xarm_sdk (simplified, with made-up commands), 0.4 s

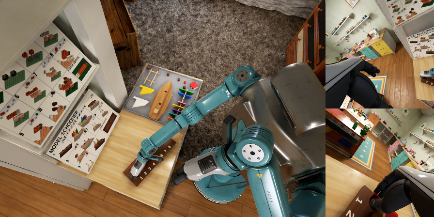R 633 -99 80, 9 5 -99, 86 50 10, 12, tips 15 34 125, 20 60 126, 4 60 126. L 448 71 670, 0 0 -100, -100 0 0, 96, tips 15 12 123, 21 -106 124, 4 -106 125. Base. Camera 568 146 1273, -15 -44 -88, -95 33 0
right.set_servo_cartesian([633.4, -98.6, 79.5, 174.2, 0.0, 120.1])
right.set_gripper_position(102)
right.move_thumb(15.4, 33.6, 124.7)
right.move_index(20.4, 60.3, 125.6)
right.move_middle(4.5, 60.0, 125.7)
left.set_servo_cartesian([448.1, 70.7, 670.2, 179.8, -0.1, -90.0])
left.set_gripper_position(850)
left.move_thumb(15.2, 12.0, 123.1)
left.move_index(21.2, -105.7, 124.2)
left.move_middle(4.1, -106.2, 125.3)
base.move(0.0, 0.0, 0.0)

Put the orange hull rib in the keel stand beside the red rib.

right.set_servo_cartesian([633.4, -98.6, 83.1, 174.2, 0.0, 120.1])
right.set_gripper_position(108)
right.move_thumb(15.6, 33.0, 124.7)
right.move_index(21.4, 60.5, 125.6)
right.move_middle(4.5, 60.3, 125.7)
